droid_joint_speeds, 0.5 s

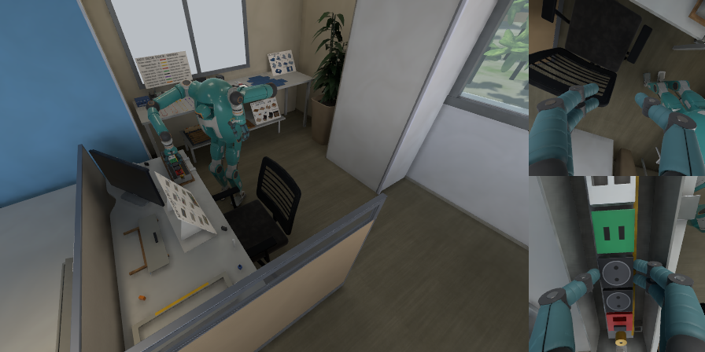R joints 87 33 -90 79 -94 70 95, 493 -61 803, 1 -1 -100, -87 49 -1, 45, tips 0 -32 145, 12 30 147, -12 30 147. L joints 128 107 -107 99 -71 97 -83, 370 485 1118, 1 0 -100, -16 -99 0, 51, tips 0 35 146, 12 -33 147, -12 -34 146. Torso joints 479. Base. Camera 1311 1183 1815, -65 -37 -66, -48 88 -3

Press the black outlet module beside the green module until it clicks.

[0.00, 0.00, 0.00, 0.00, 0.00, 0.00, 0.00, 0.79, 0.000, 0.053, -0.022, 0.000, -0.041, -0.015, 0.000, -0.041, -0.014, 0.00, 0.00, 0.00, 0.00, 0.00, 0.00, 0.00, 0.59, 0.000, 0.000, 0.000, 0.000, 0.000, 0.000, 0.000, 0.000, 0.000, 0.000, 0.000, 0.000, 0.000]
